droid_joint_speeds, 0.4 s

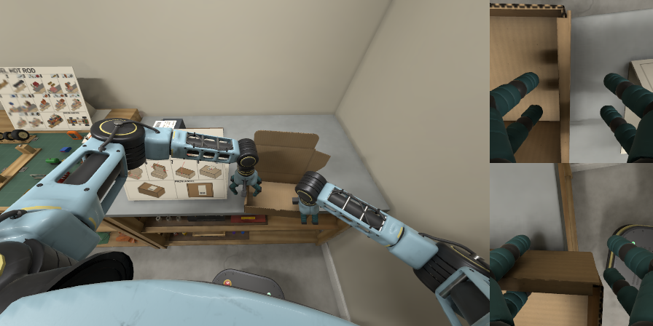R joints 39 37 -68 106 37 -98 -125, 417 -174 816, 12 -24 -96, -99 -11 -9, 70, tips 20 -45 131, 19 41 131, -19 41 131, -19 -38 130. L joints 80 26 -106 93 79 -71 -14, 446 77 845, 0 1 -100, -10 99 1, 60, tips 18 38 131, 19 -38 131, -19 -38 131, -19 38 131. Torso joints 738. Base. Camera 125 15 1432, 61 12 -79, 20 -98 0

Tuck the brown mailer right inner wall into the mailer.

[0.04, -0.08, -0.08, -0.07, -0.09, -0.12, 0.04, 0.40, 0.000, 0.000, 0.000, 0.000, 0.000, 0.000, 0.000, 0.000, 0.000, 0.000, 0.000, 0.000, 0.00, 0.00, 0.00, 0.01, 0.00, 0.00, 0.00, 0.46, 0.000, 0.000, 0.000, 0.000, 0.000, 0.000, 0.000, 0.000, 0.000, 0.000, 0.000, 0.000, 0.000, 0.000, 0.000, 0.000]
